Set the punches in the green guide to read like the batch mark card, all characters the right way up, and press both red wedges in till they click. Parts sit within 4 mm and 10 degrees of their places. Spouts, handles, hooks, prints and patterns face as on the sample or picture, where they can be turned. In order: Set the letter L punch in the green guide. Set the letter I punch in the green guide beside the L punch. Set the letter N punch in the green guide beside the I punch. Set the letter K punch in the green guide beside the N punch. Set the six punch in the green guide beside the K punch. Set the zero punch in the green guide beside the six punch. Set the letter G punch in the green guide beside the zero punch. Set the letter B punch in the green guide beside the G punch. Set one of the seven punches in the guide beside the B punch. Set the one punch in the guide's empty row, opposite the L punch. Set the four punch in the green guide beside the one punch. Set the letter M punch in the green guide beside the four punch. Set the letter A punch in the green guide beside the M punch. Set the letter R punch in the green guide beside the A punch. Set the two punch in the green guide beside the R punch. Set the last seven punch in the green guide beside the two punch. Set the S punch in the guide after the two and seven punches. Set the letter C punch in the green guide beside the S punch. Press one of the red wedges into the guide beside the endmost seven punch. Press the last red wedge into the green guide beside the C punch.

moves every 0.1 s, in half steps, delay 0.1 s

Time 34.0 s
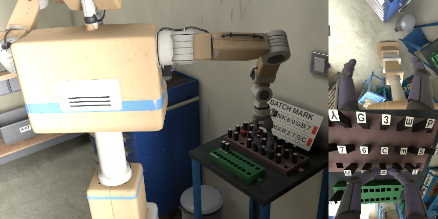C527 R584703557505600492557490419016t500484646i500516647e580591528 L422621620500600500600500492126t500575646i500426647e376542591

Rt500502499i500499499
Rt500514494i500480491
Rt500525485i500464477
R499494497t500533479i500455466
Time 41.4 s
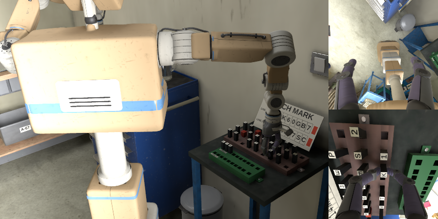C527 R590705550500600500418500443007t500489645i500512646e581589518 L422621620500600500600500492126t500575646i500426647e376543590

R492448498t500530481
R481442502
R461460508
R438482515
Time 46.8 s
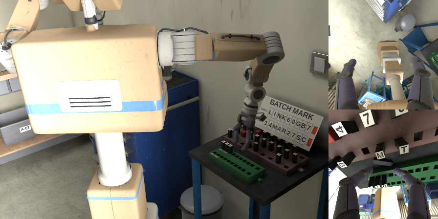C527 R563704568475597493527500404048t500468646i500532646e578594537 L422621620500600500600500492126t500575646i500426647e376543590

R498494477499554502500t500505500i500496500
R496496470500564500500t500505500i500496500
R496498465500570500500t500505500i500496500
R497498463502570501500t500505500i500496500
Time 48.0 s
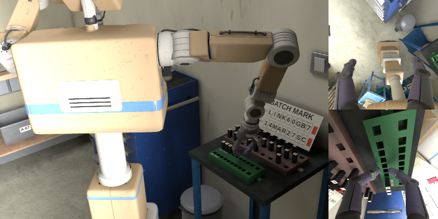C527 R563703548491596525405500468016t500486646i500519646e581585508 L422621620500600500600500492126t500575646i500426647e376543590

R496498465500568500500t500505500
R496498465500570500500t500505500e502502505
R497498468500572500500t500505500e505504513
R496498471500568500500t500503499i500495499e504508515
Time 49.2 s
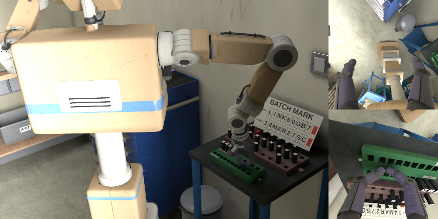C527 R563707535519596518431500572001t500496646i500513646e581590513 L422621620500600500600500492126t500575646i500426647e376543590

Ri500496500
Ri500496500
R496496498t500489500i500503500
R498482499t500474500i500518500
R497464501t500467500i500529500
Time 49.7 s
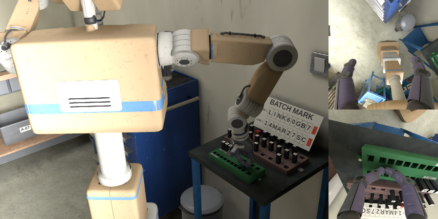C527 R563707535519596518431500572000t500494646i500510646e581590513 L422621620500600500600500492126t500575646i500426647e376543590

R497452512498502504500t500473500i500527500
R495448524495506506500t500486500i500517500
R497466534491512509500
R499488539488516512500
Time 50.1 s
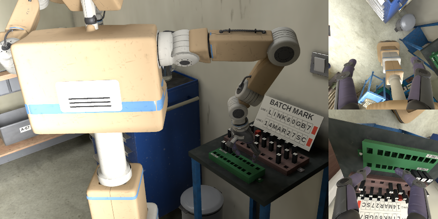C527 R562698538517597516432500574061t500460646i500538647e581583508 L422621620500600500600500492126t500575646i500426647e376543590

R500496542486518516500
R500496542486518516500
R499496539488518516500
R497498540487520518500
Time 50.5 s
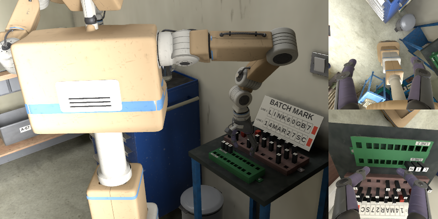C527 R563697548508600506442500582064t500459646i500540647e581586513 L422621620500600500600500492126t500575646i500426647e376543590

R497498540487520518500
R499496541489518519500
R499496541491518520500
R498498539492518518500
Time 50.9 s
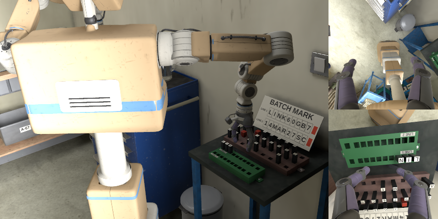C527 R562697557493600497455500589064t500459646i500540647e581590521 L422621620500600500600500492126t500575646i500426647e376543590

R498498539492516516500
R498502537493514515500
R500516529498510510500
R501532516
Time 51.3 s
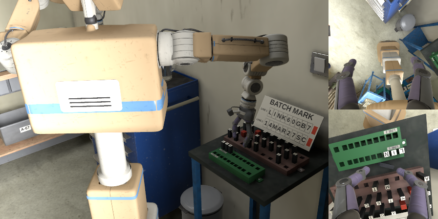C527 R562697566479597492467501594064t500459646i500540647e580594529 L422621620500600500600500492126t500575646i500426647e376543590

R502548505
R500554500
R495548496
R494536495
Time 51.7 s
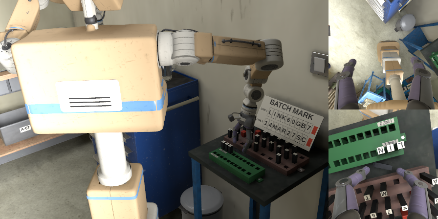C527 R563707568477597492468500595064t500459646i500540647e577600535 L422621620500600500600500492126t500575646i500426647e376543590

R495524496
R497514497
R497506497500500500500
hold
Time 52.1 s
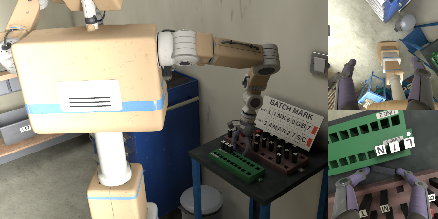C527 R562714568477597492468500595064t500459646i500540647e576604537 L422621620500600500600500492126t500575646i500426647e376543590

hold
Rt500505500i500495500
hold
R498498499
Rt500505500
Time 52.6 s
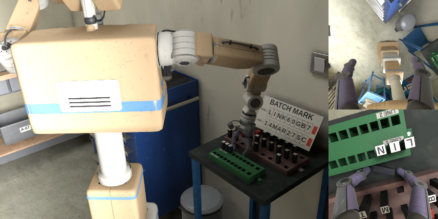C527 R562714568477597493468500595062t500462646i500540646e576604537 L422621620500600500600500492126t500575646i500426647e376543590

Rt500501500i500495500
hold
Rt500504499i500495500
Rt500511498i500486498
Rt500517496i500477495
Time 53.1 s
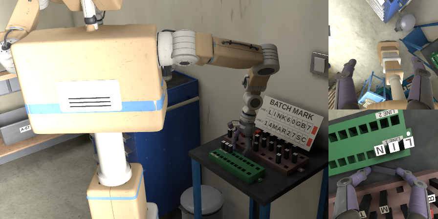C527 R562714568477597493468500595059t500463646i500538647e576604537 L422621620500600500600500492126t500575646i500426647e376543590

Rt500515497i500475495
Rt500515497i500474494
hold
R498496495t500515497i500475494
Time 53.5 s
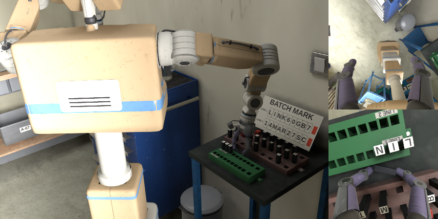C527 R562714568477597493468500595050t500469645i500535646e576604537 L422621620500600500600500492126t500575646i500426647e376543590

Rt500513497
hold
hold
R495496496499498497500t500506499i500487498
R498496499500496496500t500499500i500499500
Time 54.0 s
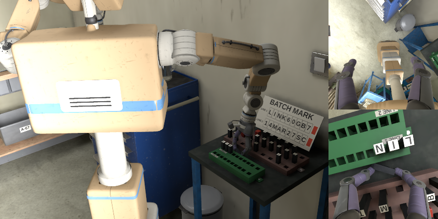C527 R562714569477597493468500595046t500472645i500534646e576604537 L422621620500600500600500492126t500575646i500426647e376543590

R497494503503490493500t500498500i500502500
R494496504504484491500t500496500i500505500
R493496510505480489500t500489500i500509500
R492496516505476489500t500489500i500507500
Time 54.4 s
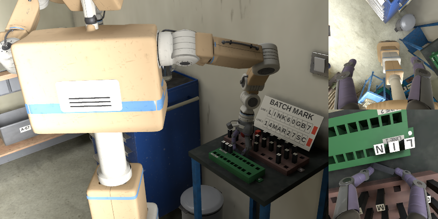C527 R562714569483598493461500592050t500469645i500536646e576604538 L422621620500600500600500492126t500575646i500426647e376543590

R487496523506472487500i500503500
R486496526506472487500
R482496525505476494500
R482496520503480499500t500500501
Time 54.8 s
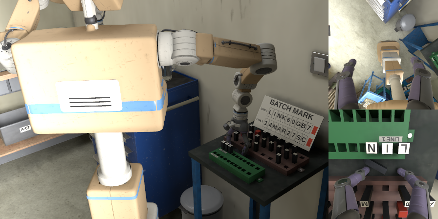C527 R561714575493600495443500582066t500459645i500541646e574604541 L422621620500600500600500492126t500575646i500426647e376543590

R485496513497490503500e487502527
R484498506492502507500e487504529
R485496504490508513500
R487496500489510515500
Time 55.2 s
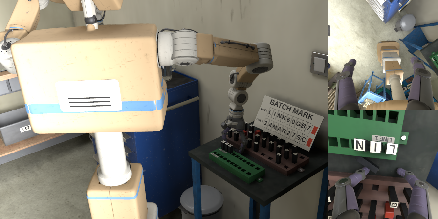C527 R557714578491599492437500578067t500458646i500541646e572605546 L422621620500600500600500492126t500575646i500426647e376543590

R489496499492510512500
R490496498494506508500
Rt500500499
hold
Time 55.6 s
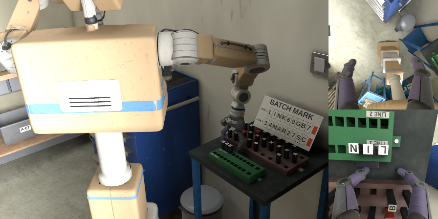C527 R555714578481597487442500582066t500458646i500541646e570606549 L422621620500600500600500492126t500575646i500426647e376543590

hold
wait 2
R500498496
Rt500500501
hold
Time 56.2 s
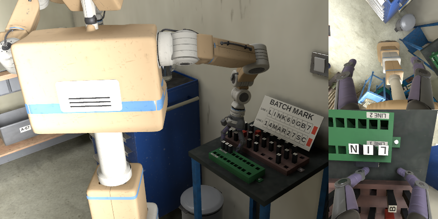C527 R555714578481597486442500582066t500458645i500541646e570607549 L422621620500600500600500492126t500575646i500426647e376543590

hold
R503496495
R510496489
R516496481499502502500
R520496472
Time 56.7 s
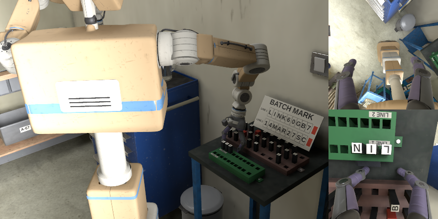C527 R556714577481597486442500582066t500458646i500541646e571606548 L422621620500600500600500492126t500575646i500426647e376543590

R515496467498500504500
R509496467497500505500
R499498473
R492498479499500502500
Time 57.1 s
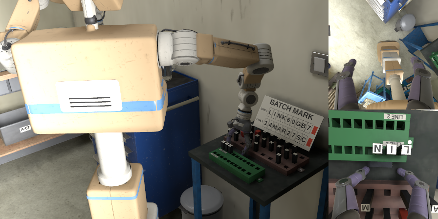C527 R560714571478596485443500582066t500458646i500541646e573605544 L422621620500600500600500492126t500575646i500426647e376543590

R490498484
R489498490
R492498494
R497498497502500501500t500500499
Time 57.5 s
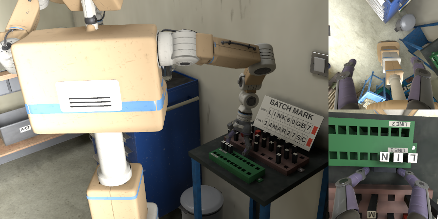C527 R559714568477596485443500582066t500458646i500541646e574605542 L422621620500600500600500492126t500575646i500426647e376543590

hold
hold
R496498498t500505500i500495500
hold
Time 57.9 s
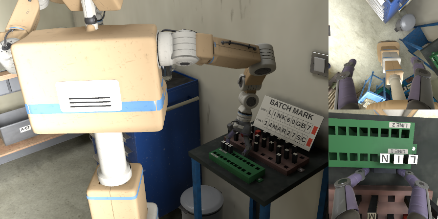C527 R559714568477596485443499582066t500459645i500541646e574605542 L422621620500600500600500492126t500575646i500426647e376543590

hold
Rt500505500i500495500
Ri500500501
Rt500505500
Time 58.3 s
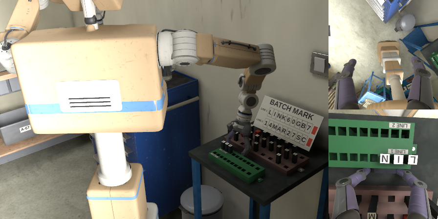C527 R559714568477596485443499582059t500462646i500537646e574605542 L422621620500600500600500492126t500575646i500426647e376543590

Rt500505500i500501500
Rt500500501i500499500
Rt500505500i500491499
Rt500511498i500482497
Rt500517496i500476494
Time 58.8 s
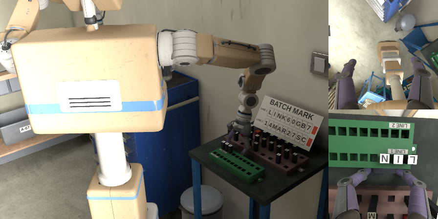C527 R559714568477596485443499582055t500463646i500535646e574605542 L422621620500600500600500492126t500575646i500426647e376543590

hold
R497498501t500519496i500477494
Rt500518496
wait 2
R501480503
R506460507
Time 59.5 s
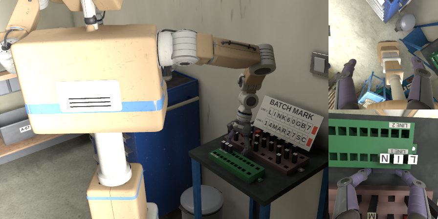C527 R559714568477596485443499582053t500464646i500534646e574605542 L422621620500600500600500492126t500575646i500426647e376543590

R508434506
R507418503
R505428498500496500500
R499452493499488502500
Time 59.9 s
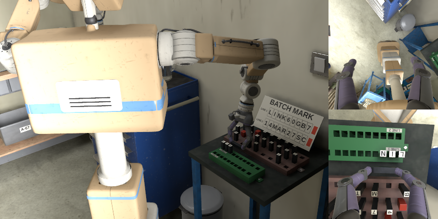C527 R561702569477596486443499582052t500465646i500534646e577598538 L422621620500600500600500492126t500575646i500426647e376543590

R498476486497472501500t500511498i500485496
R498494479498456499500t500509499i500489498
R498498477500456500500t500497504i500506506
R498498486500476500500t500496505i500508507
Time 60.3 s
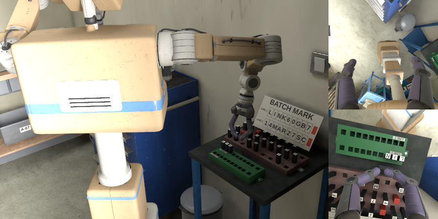C527 R561696567480596481428499569004t500487642i500507640e578596538 L422621620500600500600500492126t500575646i500426647e376543590

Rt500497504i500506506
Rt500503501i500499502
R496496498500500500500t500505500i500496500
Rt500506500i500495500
